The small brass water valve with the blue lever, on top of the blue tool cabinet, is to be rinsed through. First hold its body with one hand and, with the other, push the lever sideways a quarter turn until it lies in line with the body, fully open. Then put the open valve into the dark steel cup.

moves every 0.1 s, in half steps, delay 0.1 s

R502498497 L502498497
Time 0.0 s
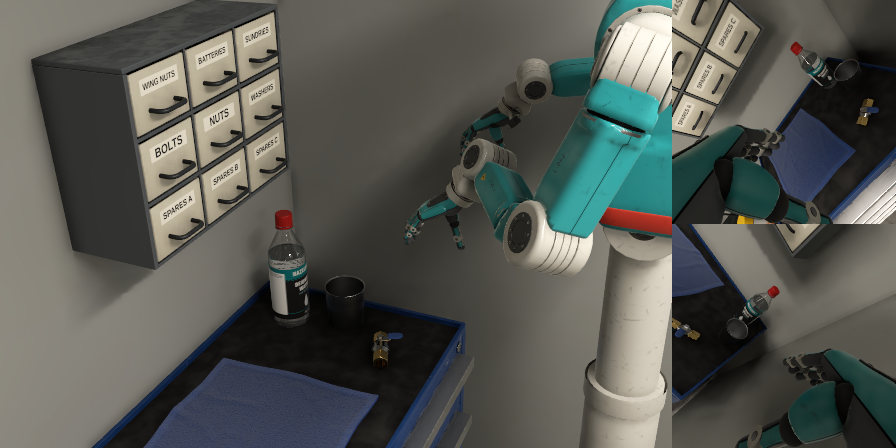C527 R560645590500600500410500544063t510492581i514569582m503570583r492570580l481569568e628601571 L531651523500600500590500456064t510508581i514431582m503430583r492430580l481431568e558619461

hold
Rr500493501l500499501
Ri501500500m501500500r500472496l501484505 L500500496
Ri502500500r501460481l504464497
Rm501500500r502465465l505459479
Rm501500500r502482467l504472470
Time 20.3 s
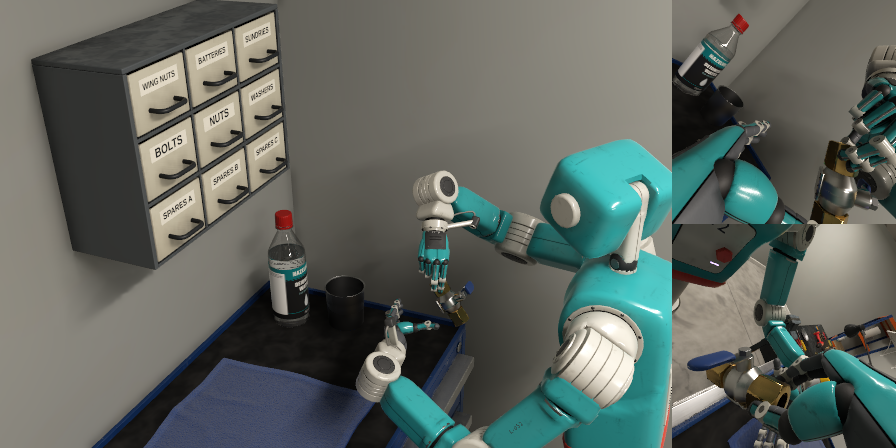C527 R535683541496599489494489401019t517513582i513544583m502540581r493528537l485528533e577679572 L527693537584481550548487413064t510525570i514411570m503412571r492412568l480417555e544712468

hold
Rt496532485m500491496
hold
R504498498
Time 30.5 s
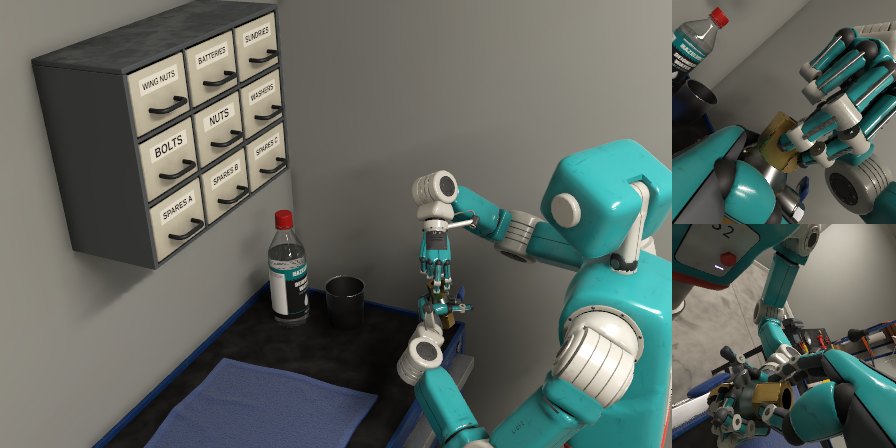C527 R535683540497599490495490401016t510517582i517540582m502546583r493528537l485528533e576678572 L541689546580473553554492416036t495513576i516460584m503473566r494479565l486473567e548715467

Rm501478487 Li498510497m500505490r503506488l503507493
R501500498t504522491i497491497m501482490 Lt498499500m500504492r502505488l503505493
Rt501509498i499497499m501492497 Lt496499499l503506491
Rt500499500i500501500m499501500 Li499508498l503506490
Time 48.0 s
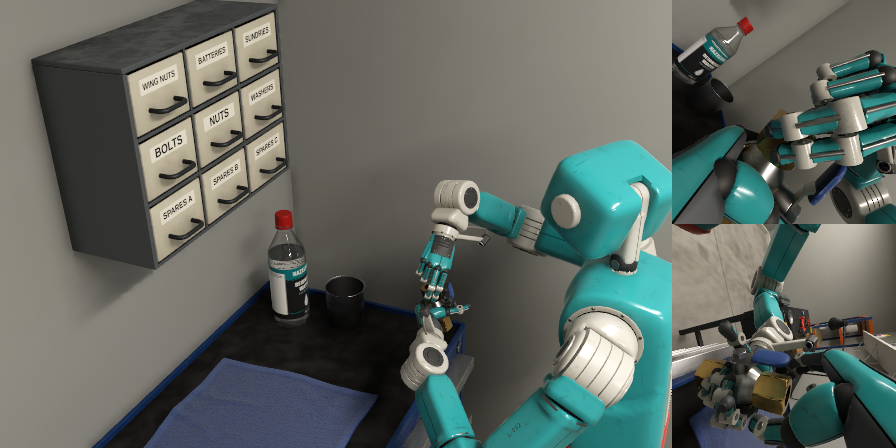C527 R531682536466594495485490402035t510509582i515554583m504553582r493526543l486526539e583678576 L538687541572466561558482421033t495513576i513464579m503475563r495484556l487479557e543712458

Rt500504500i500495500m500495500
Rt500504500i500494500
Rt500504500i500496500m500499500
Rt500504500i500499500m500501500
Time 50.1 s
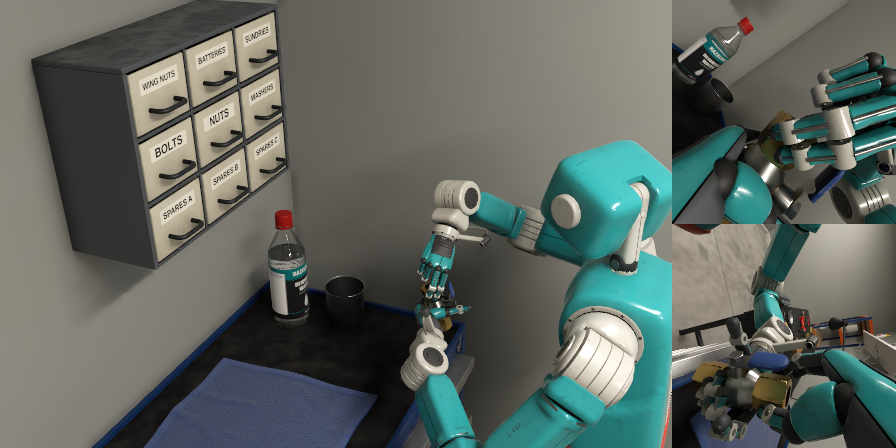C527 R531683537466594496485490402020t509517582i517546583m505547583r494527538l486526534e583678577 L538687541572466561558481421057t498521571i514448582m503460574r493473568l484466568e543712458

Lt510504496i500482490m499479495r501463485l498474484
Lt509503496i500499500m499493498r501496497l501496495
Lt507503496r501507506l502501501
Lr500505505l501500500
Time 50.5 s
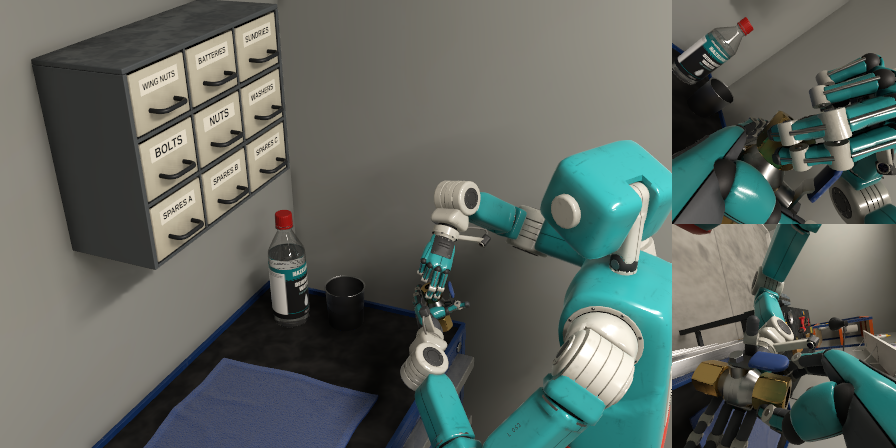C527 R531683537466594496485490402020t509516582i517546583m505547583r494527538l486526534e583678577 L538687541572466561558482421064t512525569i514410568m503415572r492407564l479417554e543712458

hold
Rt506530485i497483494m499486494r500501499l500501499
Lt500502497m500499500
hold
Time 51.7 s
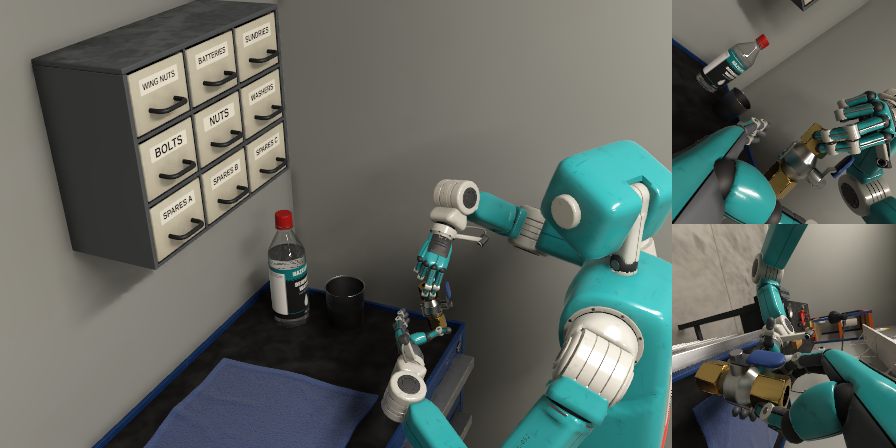C527 R529683540464593499478491403020t512516582i517547583m506546582r494528537l486527534e584678577 L528692528572466561558482421064t511525569i513412570m502412571r492412569l479417554e546713451

R471506557506536510500 L474508445
R471506557506536510500 L477506449
R469506556506536510500 L486504461
R469506556504536509500 L495500481
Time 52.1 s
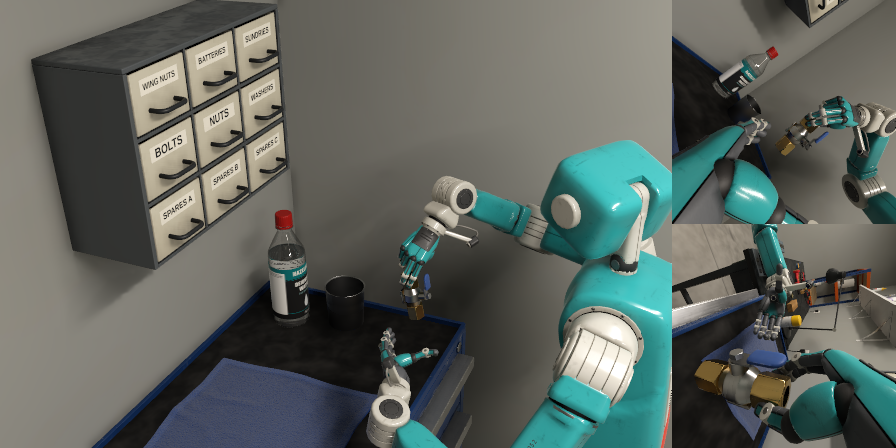C527 R522685553460591513454492411020t512516582i517547583m506546582r494528537l486527534e587678579 L522694517572466561558481421064t510525570i513412570m502412571r492412569l479417554e547712445

R471506557504536509500
R471506557506536510500 L503498499
R469506556507536509500
R469506556507536509500
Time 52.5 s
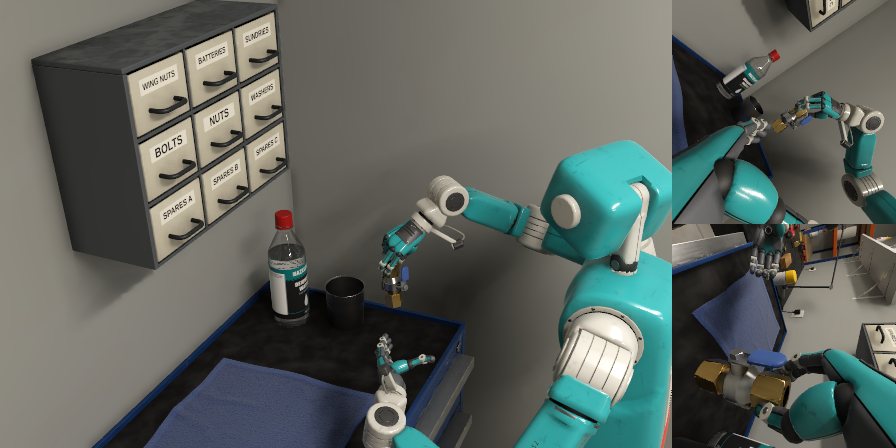C527 R515687566459587527433491426020t512516582i517547583m506546582r494528537l486527534e587679579 L521694515572466561558481421064t510525570i513412570m502412571r492412569l479417554e547711444

R469504556506536510500
R470504554506536510500
R470506554506536510500
R469506556506536510500
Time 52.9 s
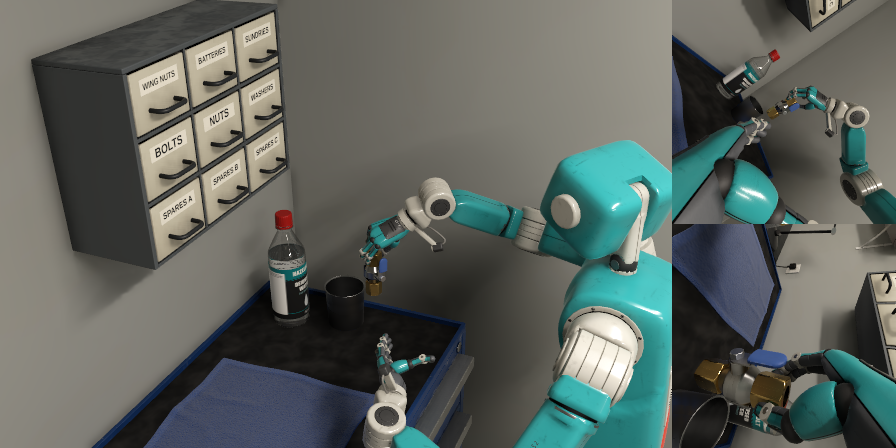C527 R508688579462583541416488446020t512516582i517547583m506546582r494528537l486527534e585679577 L521694515572466561558481421064t510525570i513412570m502412571r492412569l479417554e547711444

R469506556506536510500
R469504556504536509500
R469504552504534509500
R470504550506532510500
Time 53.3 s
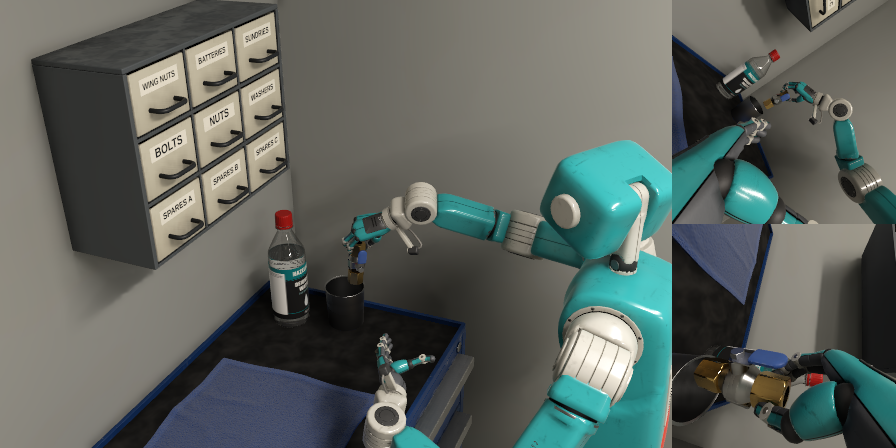C527 R500690592469579553406484470020t512516582i517547583m506546582r494528537l486527534e579678574 L521694515572466561558481421064t510525570i513412570m502412571r492412569l480417554e547711444

R480504537505524508500
R494500515
R503498499500504500500
hold
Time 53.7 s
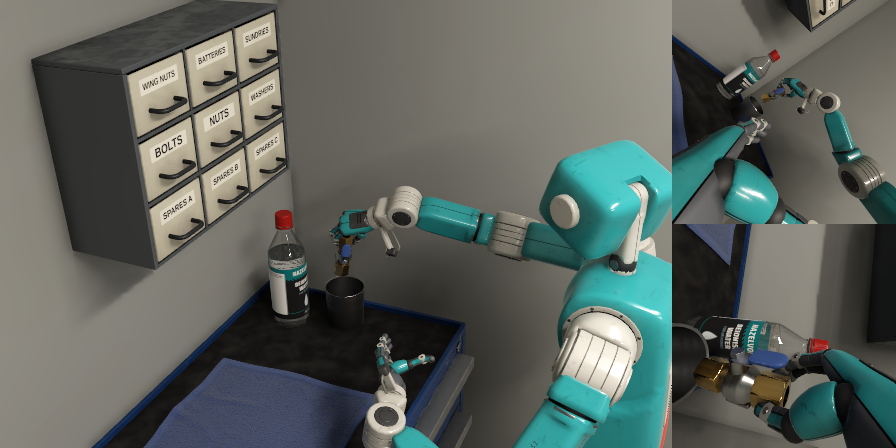C527 R495691601475576560403480486020t512516582i517547583m506546582r494528537l486527534e572676569 L521694515572466561558481421064t510525570i513412570m502412571r492412569l480417554e547711444

hold
R508524495
R509554493498500499500
R508568495
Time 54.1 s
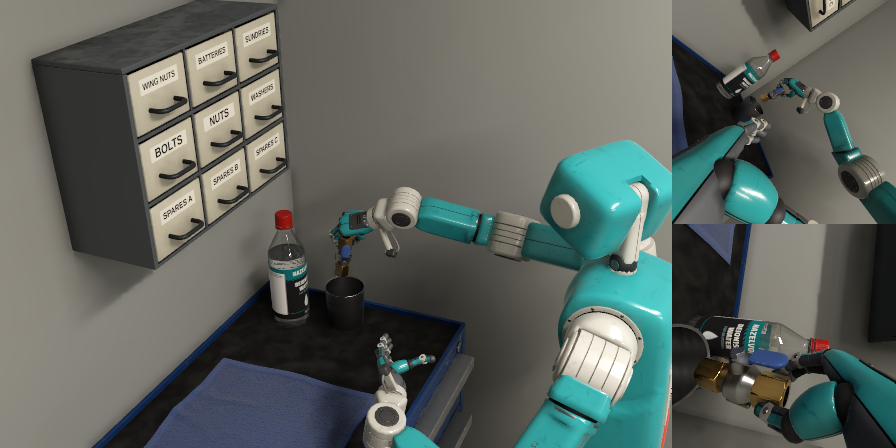C527 R495693600476576560403480486020t512516582i517547583m506546582r494528537l486527534e572677569 L521694515572466561558482421064t510525570i513412570m502412571r492412569l480417554e547711444

R505566496498500499500
R505564496
R506558494
R508542495
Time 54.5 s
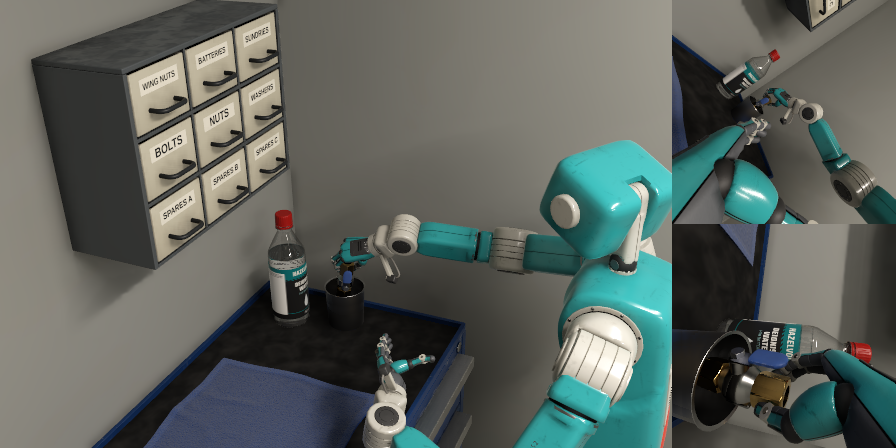C527 R495708600477577559403481487020t512516582i517547583m506546582r494528537l486527534e572683567 L521694515572466561558481421064t510525570i513412570m502412571r492412569l480417554e547711444

R508526495
R508520495
R508516495
R507508497
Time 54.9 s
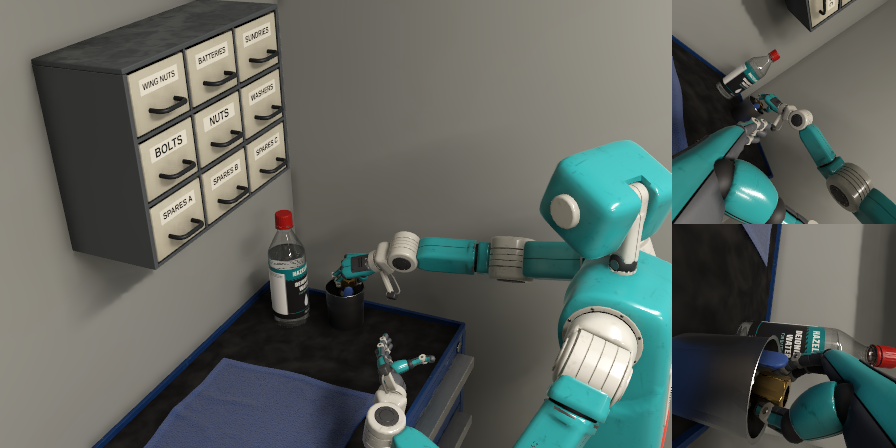C527 R496716600477577559403481487020t512516582i517547583m506546582r494528537l486527534e572686565 L521694515572466561558482421064t510525570i513412570m502412571r492412569l480417554e547711444

hold
hold
hold
hold
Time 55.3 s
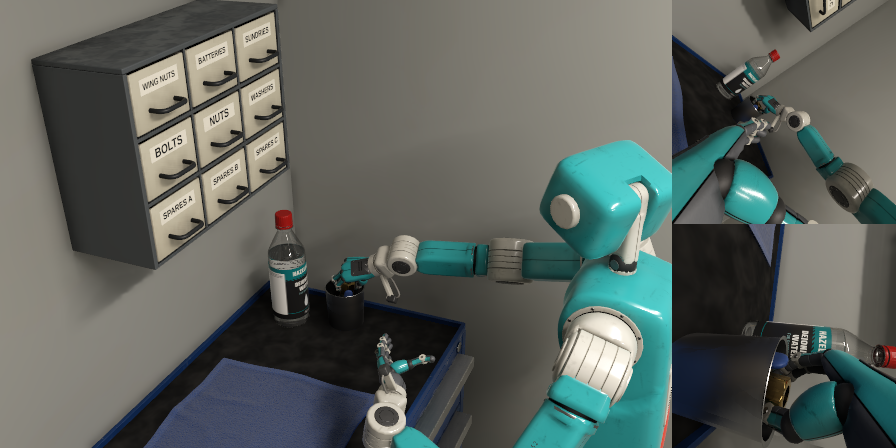C527 R495717600477577559403481487020t512516582i517547583m506546582r494528537l486527534e571686564 L521694515572466561558481421064t510525570i513412570m502412571r492412569l480417554e547711444

R508498495
R508502495
hold
hold
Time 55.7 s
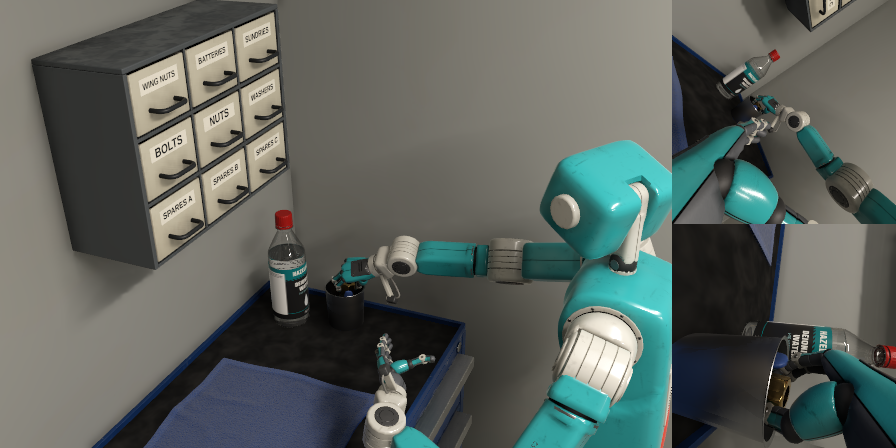C527 R495718600477577559403481487020t512516582i517547583m506546582r494528537l486527534e571686564 L521694515572466561558482421064t510525570i513412570m502412571r492412569l480417554e547711444

hold
hold
Rt502524489i497487496m498490496
Rt500509498i499495499m499496499
Rt500499500i500501500m500501500
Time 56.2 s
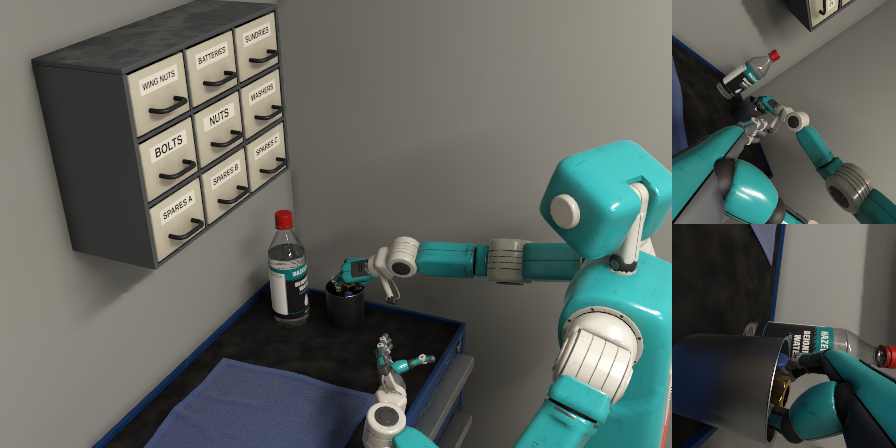C527 R495718600477577559403481487020t512516582i517547583m505546582r494528537l486527534e571686564 L521694515572466561558482421064t510525570i513412570m502412571r492412569l480417554e547711444

Rt500497500i501503500m501503500
Rt500496500i501505500m501505500
Rt499492500i499508500m500509500r500500501l500500502
Rt498492500i499505500m499506500r500499504l500499502
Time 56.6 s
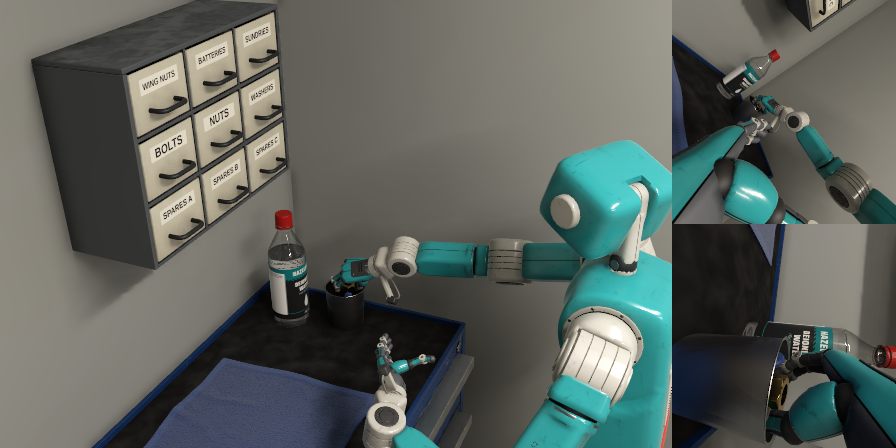C527 R495718600477577559403481487026t512513582i518550583m506549582r494528537l486527534e571686564 L521694515572466561558482421064t510525570i513412570m502412571r492412569l480417554e547711444

R508498495t498493499i498503500r500500503l500499504
Rt498496499i499500500r500500502
Rt498497499i499498500m499498500r500499502
Rr500499502
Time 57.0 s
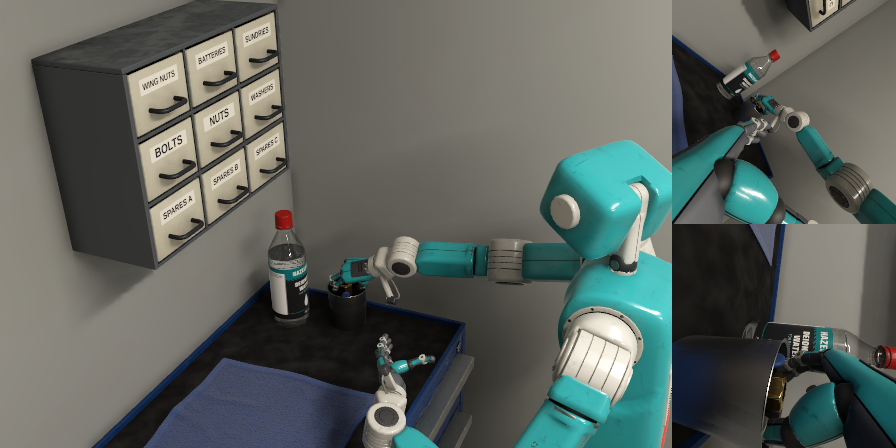C527 R495718600477577559403481487039t510507582i516555583m505555582r494528540l486526537e571686564 L521694515572466561558482421064t510525570i513412570m502412571r492412569l480417554e547711444

Rt499499500i500499500r500499502l500500501
Rt499500500r500500502l500500502
hold
R507496497t500501501
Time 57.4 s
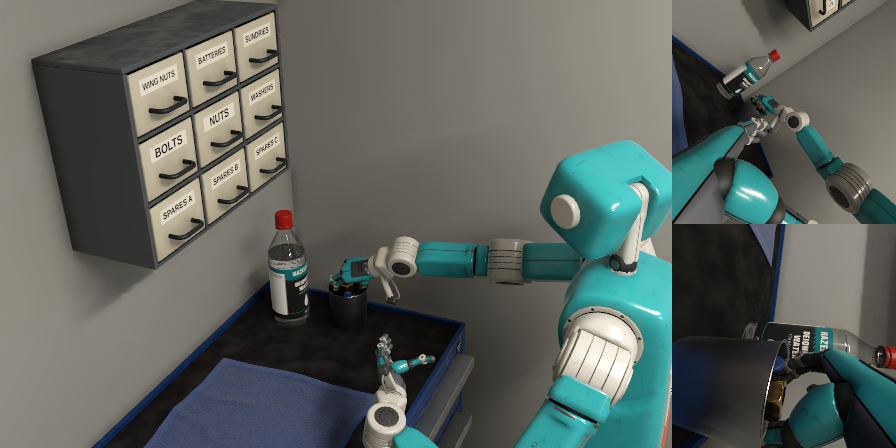C527 R495718600477577559403481487038t509506581i516553583m504554583r494526543l486526539e571686564 L521694515572466561558482421064t510525570i513412570m502412571r492412569l480417554e547711444

R507488497t501502501
R508476495
R508464495t501502500
R508454495
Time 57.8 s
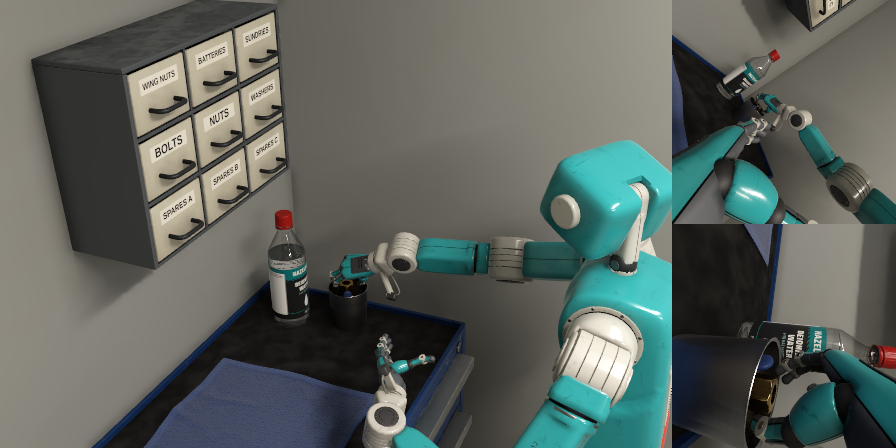C527 R495715600477577559403481487036t509508582i516553583m504554583r494527544l486526540e571686565 L521694515572466561558482421064t510525570i513412570m502412571r492412569l480417554e547711444

R512436491e511476521
R517422487
R523416481
R525416478
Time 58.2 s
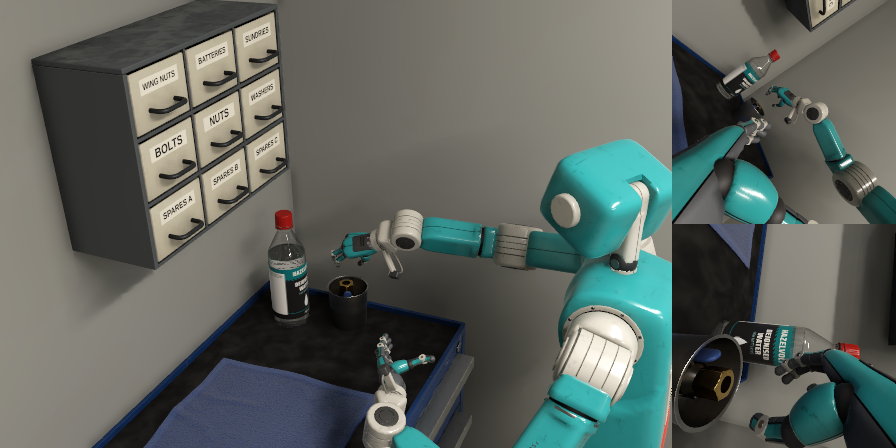C527 R497701598477577559403481487035t510508582i516553583m504554583r494527544l486526540e575682569 L521694515572466561558482421064t510525570i513412570m502412571r492412569l480417554e547711444

R523426477
R518442481
R512468488
hold
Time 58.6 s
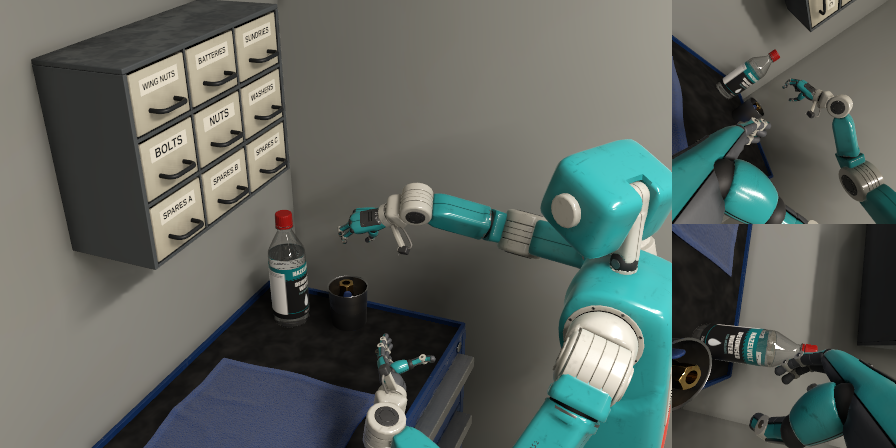C527 R501687594477577559403481487035t510508582i516553583m504554583r494527544l486526540e578677573 L521694515572466561558482421064t510525570i513412570m502412571r492412569l480417554e547711444

hold
hold
hold
hold
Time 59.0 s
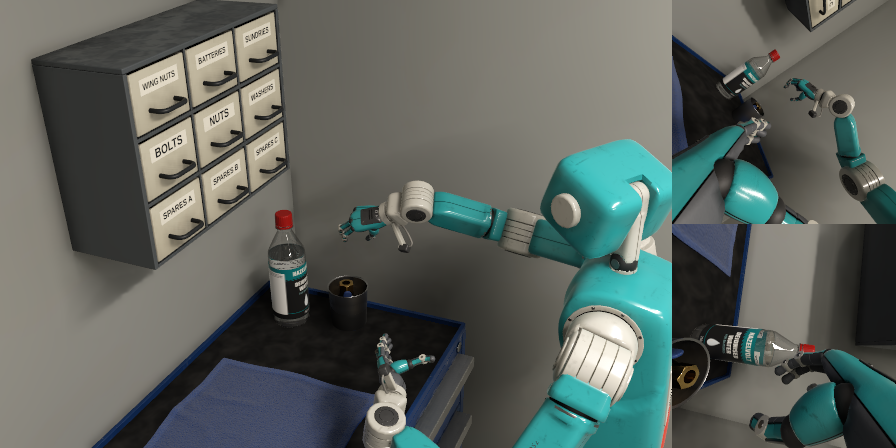C527 R501687594477577559403481487035t510508582i516553583m504554583r494527544l486526540e578677573 L521694515572466561558482421064t510525570i513412570m502412571r492412569l480417554e547711444

hold
hold
hold
hold
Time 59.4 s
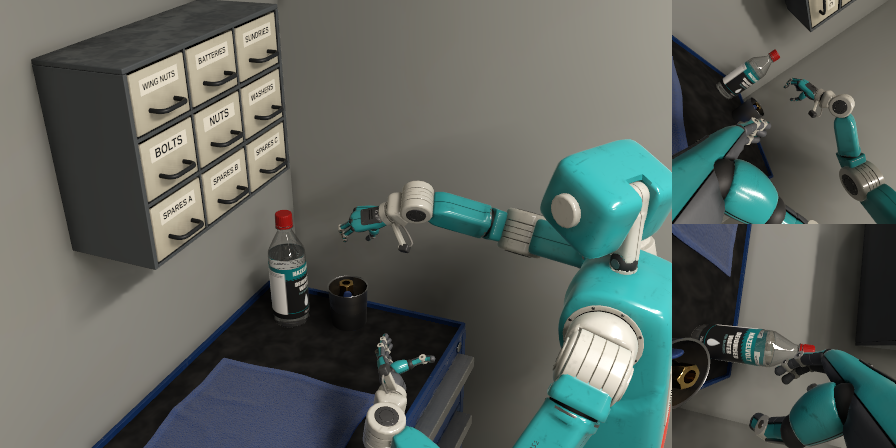C527 R501687594477577559403481487035t510508582i516553583m504554583r494527544l486526540e578677573 L521694515572466561558482421064t510525570i513412570m502412571r492412569l480417554e547711444

done
